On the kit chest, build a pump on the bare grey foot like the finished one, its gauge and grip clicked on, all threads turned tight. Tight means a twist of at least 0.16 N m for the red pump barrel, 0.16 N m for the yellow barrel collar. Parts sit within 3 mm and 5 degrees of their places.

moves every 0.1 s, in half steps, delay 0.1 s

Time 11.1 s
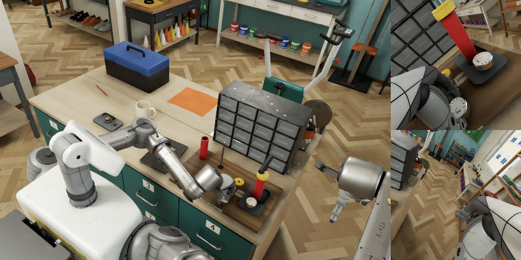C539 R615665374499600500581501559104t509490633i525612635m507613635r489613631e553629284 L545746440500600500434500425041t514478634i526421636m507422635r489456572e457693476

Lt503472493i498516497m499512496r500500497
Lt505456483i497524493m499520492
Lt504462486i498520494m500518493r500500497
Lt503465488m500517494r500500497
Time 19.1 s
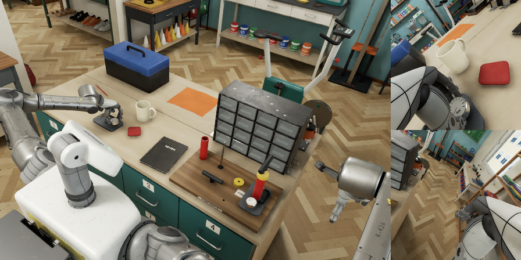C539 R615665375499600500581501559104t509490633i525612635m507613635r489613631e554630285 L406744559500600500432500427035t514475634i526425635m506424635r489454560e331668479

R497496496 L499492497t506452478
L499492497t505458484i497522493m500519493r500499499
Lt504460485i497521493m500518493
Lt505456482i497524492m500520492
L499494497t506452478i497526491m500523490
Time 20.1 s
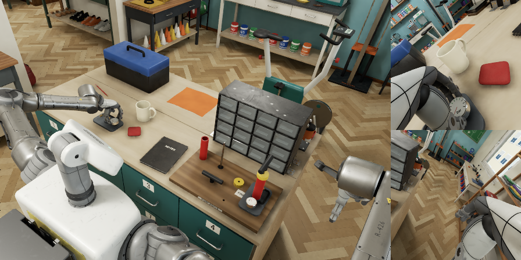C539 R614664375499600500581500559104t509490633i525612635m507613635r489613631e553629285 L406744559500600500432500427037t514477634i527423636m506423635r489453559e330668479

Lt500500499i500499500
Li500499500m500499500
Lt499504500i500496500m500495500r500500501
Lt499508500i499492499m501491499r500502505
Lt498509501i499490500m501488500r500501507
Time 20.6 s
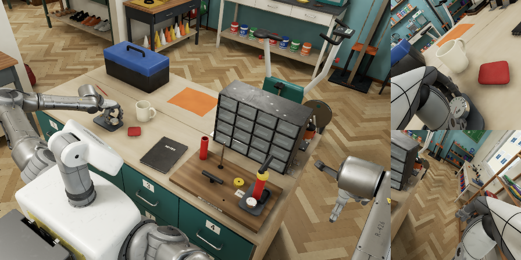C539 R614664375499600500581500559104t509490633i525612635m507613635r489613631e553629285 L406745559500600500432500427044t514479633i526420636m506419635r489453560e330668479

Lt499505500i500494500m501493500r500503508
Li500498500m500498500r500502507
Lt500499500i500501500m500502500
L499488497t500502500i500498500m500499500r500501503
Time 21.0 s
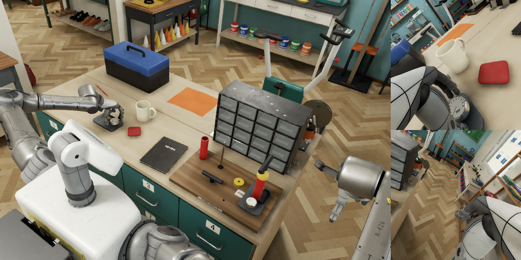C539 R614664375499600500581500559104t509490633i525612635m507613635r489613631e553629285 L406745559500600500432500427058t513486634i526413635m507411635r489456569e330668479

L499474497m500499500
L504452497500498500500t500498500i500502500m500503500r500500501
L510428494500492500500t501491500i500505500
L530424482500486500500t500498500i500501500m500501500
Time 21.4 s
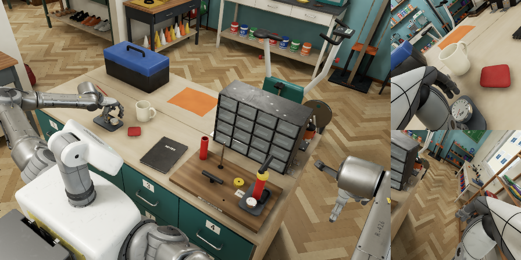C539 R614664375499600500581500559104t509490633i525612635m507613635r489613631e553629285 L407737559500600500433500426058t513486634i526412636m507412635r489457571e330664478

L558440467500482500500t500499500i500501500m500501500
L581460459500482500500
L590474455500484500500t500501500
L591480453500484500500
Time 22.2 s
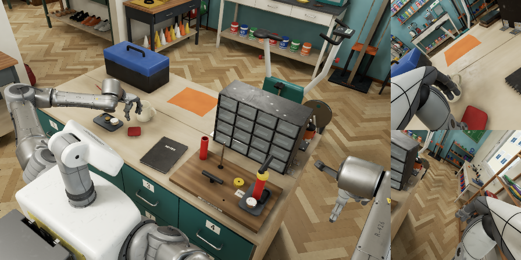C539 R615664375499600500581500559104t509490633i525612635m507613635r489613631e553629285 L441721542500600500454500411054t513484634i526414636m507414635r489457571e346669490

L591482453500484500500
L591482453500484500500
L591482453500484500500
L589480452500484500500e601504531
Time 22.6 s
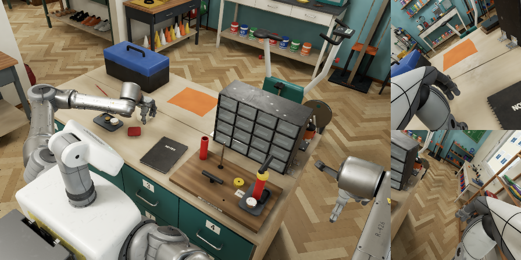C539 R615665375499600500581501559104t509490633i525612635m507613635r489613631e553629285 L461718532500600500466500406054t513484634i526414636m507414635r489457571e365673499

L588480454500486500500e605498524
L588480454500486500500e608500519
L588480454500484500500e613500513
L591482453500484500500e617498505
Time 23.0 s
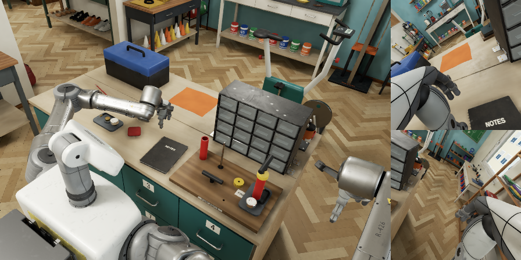C539 R615665374499600500581501559104t509490633i525612635m507613635r489613631e553629284 L481714522500600500477500403054t513484634i526414636m507414635r489457571e389673503

L591482453500484500500
L589482452500484500500e617478488
L588478454500484500500e608440480
L585478455501484498500e603434473
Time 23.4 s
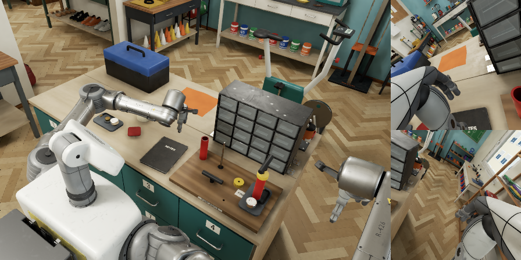C539 R615665375499600500581501559104t509490633i525612635m507613635r489613631e553630284 L502710511500600500490500401054t513484634i526414636m507414635r489457571e414666500

L580480456501484498500e597438466
L564484464500488500500e583462467
L547486475500492500500e559486475
L525492486501496498500e535498485
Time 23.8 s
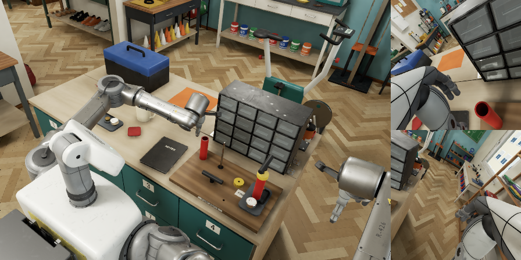C539 R615665374499600500581500559104t509490633i525612635m507613635r489613631e553629284 L519706503499600500501500400054t513484634i526414636m507414635r489457571e431657494

L507496495501498498500e515498492
hold
hold
hold
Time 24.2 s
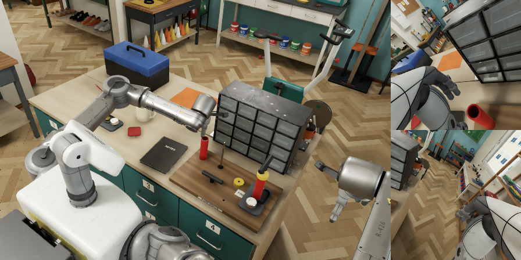C539 R615665375499600500581501559104t509490633i525612635m507613635r489613631e553629284 L521706502500600500502500400054t513484634i526414636m507414635r489457571e433656493

hold
hold
L496500500
hold
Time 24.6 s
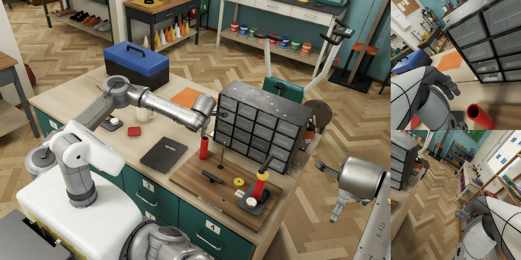C539 R615665374499600500581501559104t509490633i525612635m507613635r489613631e553629284 L521706502500600500502500400054t513484634i526414636m507414635r489457571e433657493

hold
L496498500
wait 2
L501508498
L507520499
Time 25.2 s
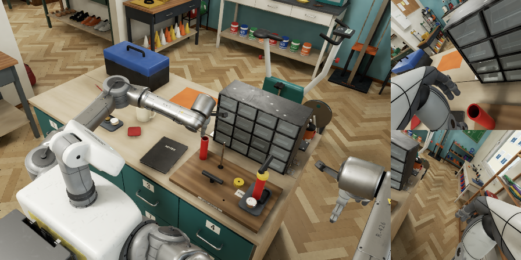C539 R615665374499600500581501559104t509490633i525612635m507613635r489613631e553629284 L521706502500600500502500400054t513484634i526414636m507414635r489457571e433657493

L512534499
L512542499
L507544499
L501540498t500499500i500502500m500501500
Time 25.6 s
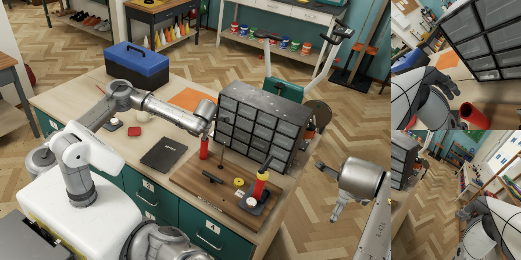C539 R615665374499600500581501559104t509490633i525612635m507613635r489613631e553629284 L524714502500600500502500400054t513484634i526414636m507414635r489457571e436663493

L496532498t500500501i500501500
L496526498t500492500i500504500m500503500r500500499
L496514498t500499500i500502500m500501500r500500501
Lt500498500m500501500r500500501
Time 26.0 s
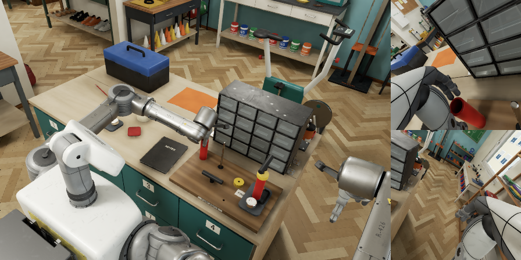C539 R615665374499600500581501559104t509490633i525612635m507613635r489613631e553629284 L524721502500600500502500400051t513483634i526416636m507415635r489457571e436666493

Lt501489498i499507499m500506499r500500499
Lt500499500i500502500m500501500r500500499
Lt500497500i500505500m500504500
Lt500499501i500504500m500504501r500500501
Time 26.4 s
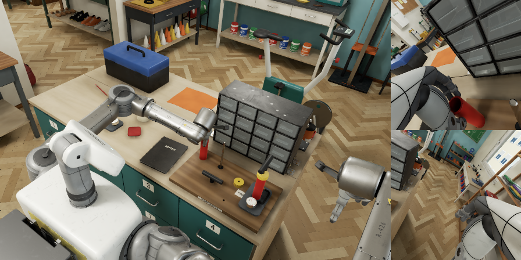C539 R615665374499600500581501559104t509490633i525612635m507613635r489613631e553629284 L524721502500600500502500400039t514476634i525421635m507419635r489457571e436666493

Li500505500m500504500
Lt501496500i500505500m500504500
Lt501495500i500505500m500505500
Lt500500499i501500500
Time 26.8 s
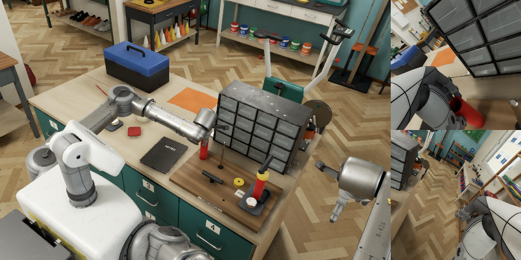C539 R615665374499600500581501559104t509490633i525612635m507613635r489613631e553629284 L524721502500600500502500400033t515474634i526426636m506424635r489457571e436666493

Li500499500m500504500
Lt500498500i500502500m501500500
Lt501486497i499508498m500504498r500500498
Lt502477495i498512497m500508497r500500497
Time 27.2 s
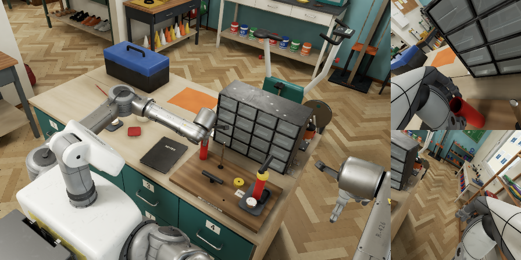C539 R615665374499600500581501559104t509490633i525612635m507613635r489613631e553629284 L524721502500600500502500400032t515474634i526426636m507427635r489457571e436666493

Lt502477494i498512497m499510497r500500497
Lt502479494r500500497
Lt502479494i498513497m500509497r500500497
Lt502479494r500500497
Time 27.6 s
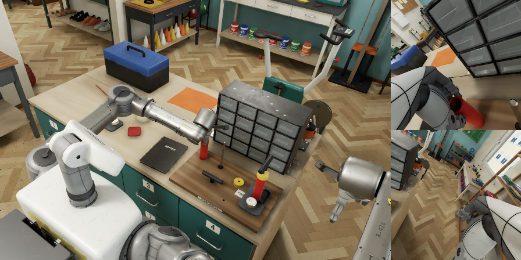C539 R615665374499600500581501559104t509490633i525612635m507613635r489613631e553629284 L524721502500600500502500400028t515471634i526427636m506428635r489456568e436666493

Lt502480494r500500497
Lt501480494i499512496m500508497r500499497
L497496501t501479494r500499497
L497480501t501479494r500499497
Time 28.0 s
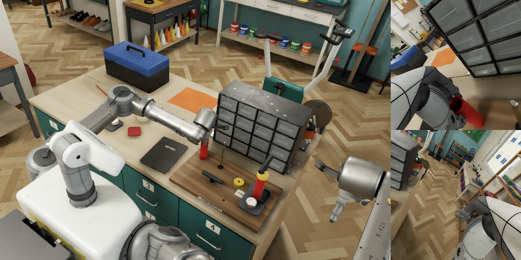C539 R615665374499600500581501559104t509490633i525612635m507613635r489613631e553629284 L524721502500600500502500400028t515471634i526427636m507428635r489456564e436666493

L496458500500498500500t501479494i498512497e502474496
L485432503500488500500t501480494r500499498e501452494
L472416510500478500500t502478494m499509497e497420489
L446422521500470500500t502475492i497514496m499510496r500498499e475402491
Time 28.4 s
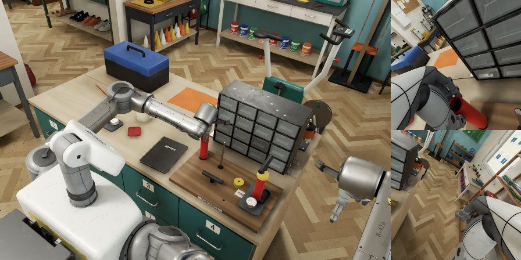C539 R615665375499600500581501559104t509490633i525612635m507613635r489613631e553629284 L522711503500600500508500400028t515471634i526427636m507428635r489455561e435655492

L419438534500468500500t502472490i497516495m500512495e454404496
L405452542500468500500t503471490i497517495m500512495e440416498
L401458542500470500500t502472490e439434499
L401460542499470502500t502472490e441442496
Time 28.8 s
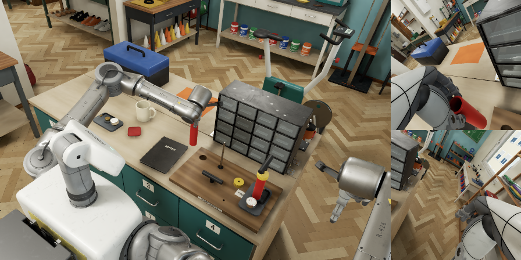C539 R615665374499600500581501559104t509490633i525612635m507613635r489613631e553629284 L506699510501600501531500405027t515471634i526427636m506429635r489453560e422637492

L402460543499470502500t502472490e440448493
L402462543499470502500t502472490e441460496
L399466541499468502500t502472490e441458491
L398472543499468502500t502472490e441466491
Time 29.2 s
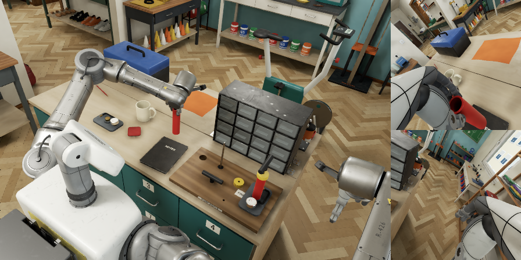C539 R615665374499600500581501559104t509490633i525612635m507613635r489613631e553629284 L485691520501600500552500415027t515471634i526427636m506429635r489453560e407626490

L397476545501468503500t502472490e442480494
L396484547501468503500t502472490e447478490
L397488545500468500500t502472490e447482490
L395494544500468500500t502472490e446498499
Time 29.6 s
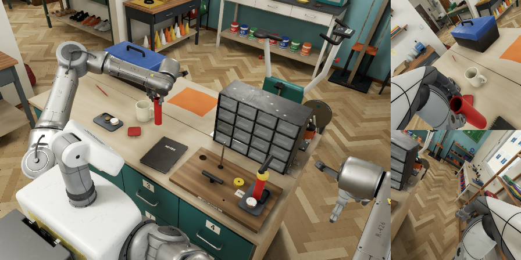C539 R615665375499600500581501559104t509490633i525612635m507613635r489613631e553629284 L463687530500600500571500430027t515471634i526427636m506429635r489453560e393621488

L395502544501470503500t502472490e448508504
L394510546501468503500t502472490e451514503
L397514545500468500500t502472490e452518504
L400518544500470500500t501472490e457520504
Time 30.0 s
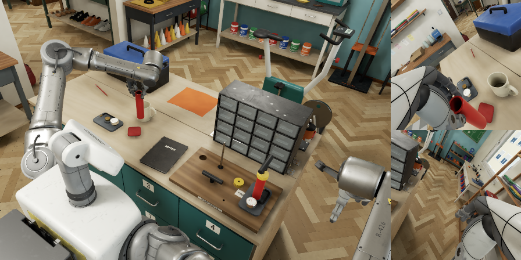C539 R615665375499600500581500559104t509490633i525612635m507613635r489613631e553629284 L440688540500600500586500449027t515471634i526427636m506429635r489453560e381624489

L401522542502470501500t501472490e461522504
L399530541501470503500t501472490e463526505
L401532542500470500500t501472491e468526505
L402532543500470500500t501472491e472526506
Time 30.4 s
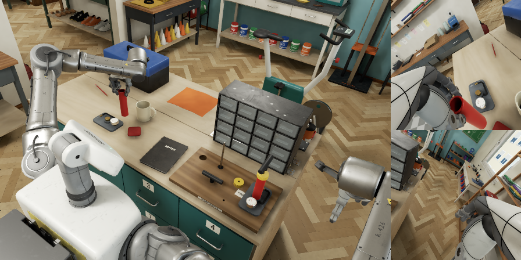C539 R615665374499600500581500559104t509490633i525612635m507613635r489613631e553629284 L419694549500600500595500470027t515471634i526427636m506429635r489453560e371629489

L403532542502470501500t501472490e477526506
L407532539502472501500t501472490e481524506
L413528536502474501500t501472490
L432520525502480501500t501472490
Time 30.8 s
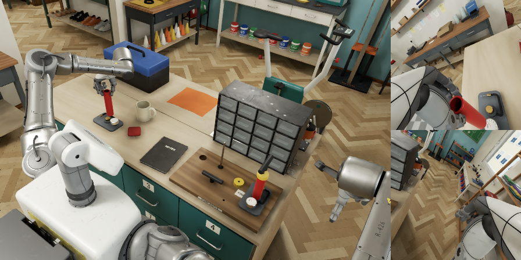C539 R615664375499600500581500559104t509490633i525612635m507613635r489613631e553629284 L398701559500600500600500492027t515471634i526427636m506429635r489453560e366634490

L455514517502486501500t501472491
L477504508t501472491
L495500502500498500500t501472491
Lt501472490
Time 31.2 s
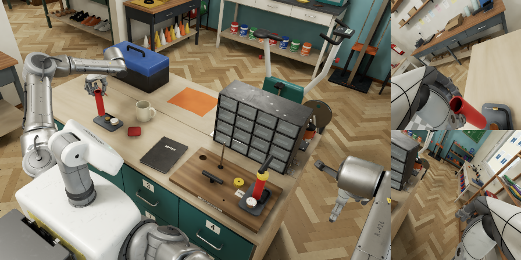C539 R614664375499600500581500559104t509490633i525612635m507613635r489613631e553629284 L390704562500600500600500501027t515471634i526427636m506429635r489453560e365636491

Lt501472490
Lt501472490m500511496
Lt501472490
L500500500t500472490
L507508504t500472490
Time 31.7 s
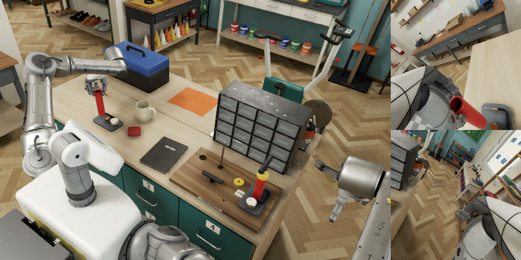C539 R614665375499600500581500559104t509490633i525612635m507613635r489613631e553629284 L390704562500600500600500501027t515471634i526427636m506429635r489453560e365636491

L513518509t500472490
L517524516t500472490
L517526516t500472490
L514522512t500472490
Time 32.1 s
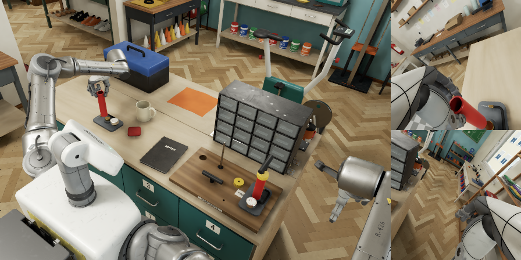C539 R615665375499600500581500559104t509490633i525612635m507613635r489613631e553629284 L394709565500600500600500501027t515471634i526427636m506428635r489453560e370639494

L508516506t500472490
L501516503t500472490
L498520499t500473490
L499522497t500473490
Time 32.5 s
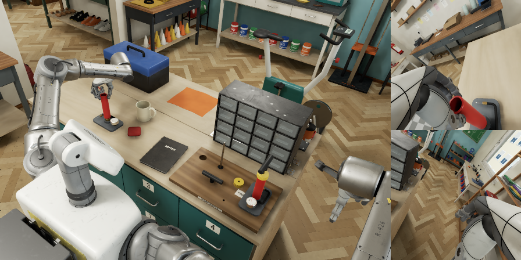C539 R615665375499600500581500559104t509490633i525612635m507613635r489613631e553629284 L395713567500600500600500501027t515471634i526427636m506428635r489453560e372642495

L499516497500512500500t500473491
L499506497500534500500t500472491e480492491
L498500499501562498500t500472491
L497500501501590498500t500472491
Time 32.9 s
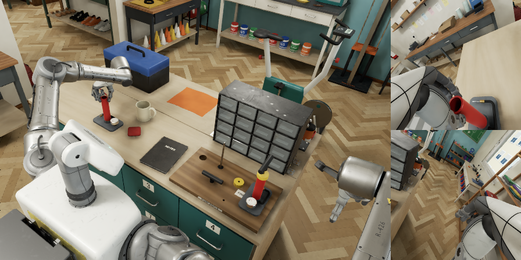C539 R615665374499600500581500559104t509490633i525612635m507613635r489613631e553629285 L395716566500600500599500483027t515471634i526427636m506428635r489453560e366640493

L497502501501604498500t500473491e408492460
L497502501501608498500t500472491
L499502502501610498500t499472491
L500502500501610498500t499472491
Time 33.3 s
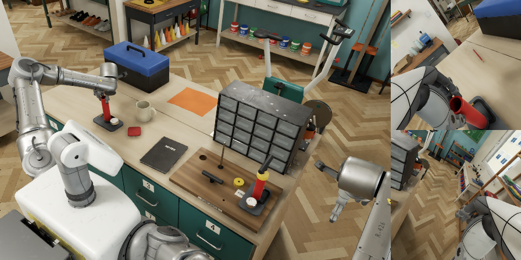C539 R614664374499600500581500559104t509490633i525612635m507613635r489613631e553629285 L395716567499600500558500419027t515471634i526427636m506429635r489453560e346641484

L500502500501608498500t499472491e431510455
L502500501499608497500t499472490
L503500499499600497500t499472490
L503502499499584497500t499472490
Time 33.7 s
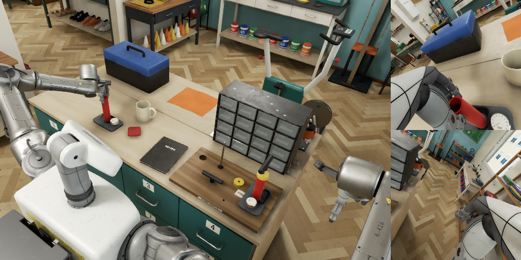C539 R614664375499600500581500559104t509490633i525612635m507613635r489613631e554630285 L395716567499600499480499402027t515471634i526427636m506429635r489453560e334642475

L501500498501574498500t499472490
L501500498501570498500t499471490
L503500499498570499500t499471490e517516523
L503500499498572499500t499471490e522532532
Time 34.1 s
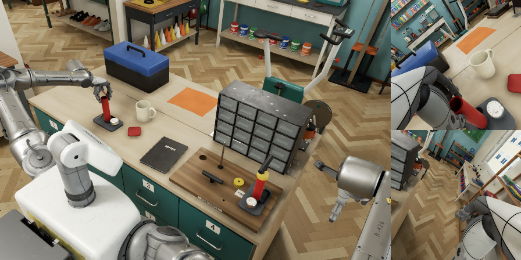C539 R614665375499600500581500559104t509490633i525612635m507613635r489613631e553630285 L395716567499600501431500428027t515471634i526427636m506429635r489453560e335644477

L503500499498580499500t499471490
L504500497498594499500t499471490m500510496
L505500496498596499500t499471490
L505500496498580499500t499471490
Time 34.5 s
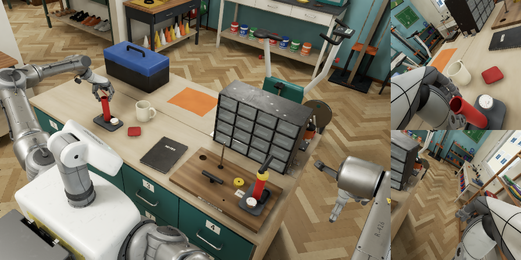C539 R614664375499600500581500559104t509490633i525612635m507613635r489613631e553629285 L395716568499600501401500484027t515471634i526427636m506429634r489453560e345652487

L503500495496556498500t499471490
Lt498472490
L503500495497506501500t498472490
L501500494499502502500t498471490
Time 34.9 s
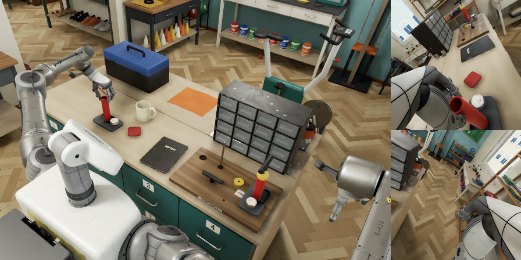C539 R614665375499600500581501559104t509490633i525612635m507613635r489613631e553629285 L395716568501600500401501517027t515471634i526427636m506429634r489453560e352655492

Lt498471490m501509497
Lt498471490
Lt498482495i499510497m500506498
Lt500497500i500502500m499501500
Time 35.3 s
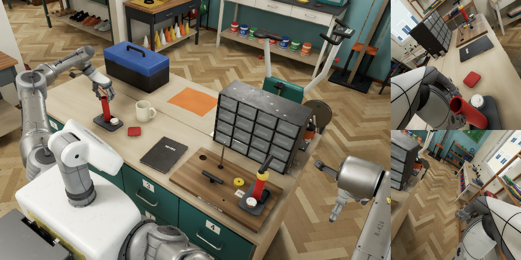C539 R614664375499600500581500559104t509490633i525612635m507613635r489613631e553629284 L395716568500600501402500518027t515472634i526427635m507429635r489453560e352655492

Lt500501500i500499500m499500500
Lm500499500
Li500499500m500499500
Lt500500499i500498500m500498500
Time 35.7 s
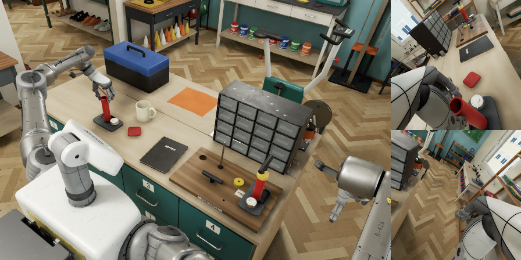C539 R614664375499600500581500559104t509490633i525612635m507613635r489613631e553629284 L395716567500600500402500518031t514475634i526426636m506428635r489453560e352655492

Lt500502500i500496500m500495500
Lt500503500
Lt500503500
Lt500501500m500499500r500501501
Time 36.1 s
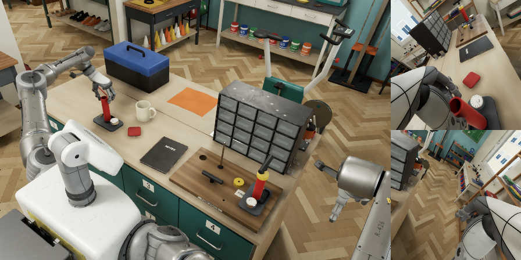C539 R614664375499600500581500559104t509490633i525612635m507613635r489613631e553629284 L395716567500600500402500518038t514477634i526423636m506423635r489453560e352655492

L499498497500492500500t500502500i500497500m501498500r500502505
L498498499500470500500m501497500r500503507
L498498499500446500500m501497500r500503507
L496496498500420500500r500501506
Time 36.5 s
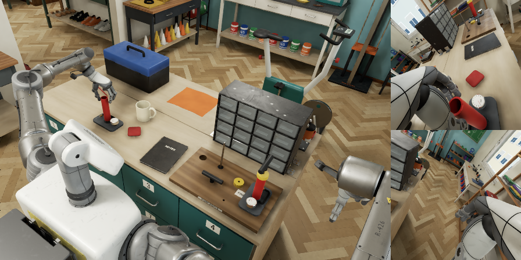C539 R615665375499600500581501559104t509490633i525612635m507613635r489613631e553629284 L395717567499600500400499496042t514479634i526420636m507421635r489456567e346653488

L496496495500406500500e434460445
L497496496503410499500m500499500
L500498496503420499500r500500501
L502498496503424499500r500500501e477480472
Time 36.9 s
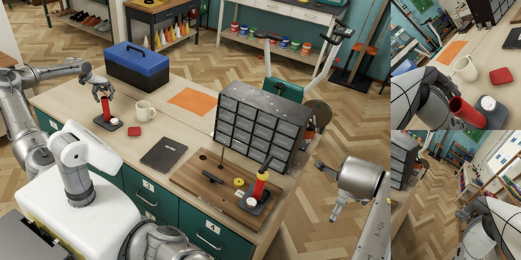C539 R614664374499600500581500559104t509490633i525612635m507613635r489613631e553629285 L395717567499600499424498435043t514479634i526420636m507419635r489456571e334646478

L501498498503426499500
L502496496503426499500
L500498496503418499500
L499498497503408499500
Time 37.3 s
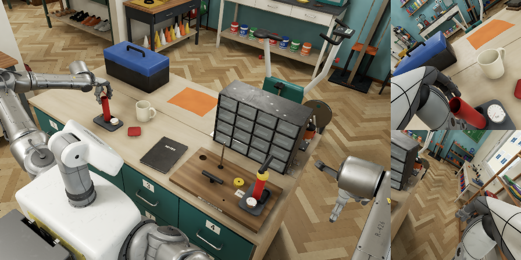C539 R614664375499600500581501559104t509490633i525612635m507613635r489613631e553629285 L395716567500600499472499404044t514479634i526420636m507419635r489456571e332645475

L500498500502400501500
L500498500502396501500e558494544
L501498498502394501500
L501496498499394502500
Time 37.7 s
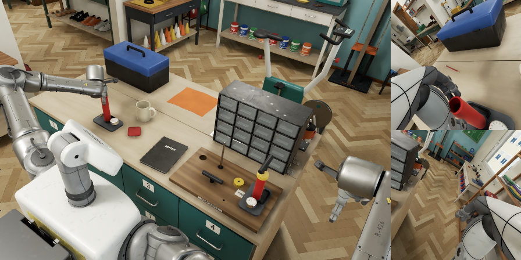C539 R614664375499600500581500559104t509490633i525612635m507613635r489613631e553629285 L395716567501600500538500408044t514479634i526420636m507419635r489456571e339645481

L499498497499394502500e598496554
L501498498499394502500
L501496498498394504500e610500545
L500498496496396503500i500501500
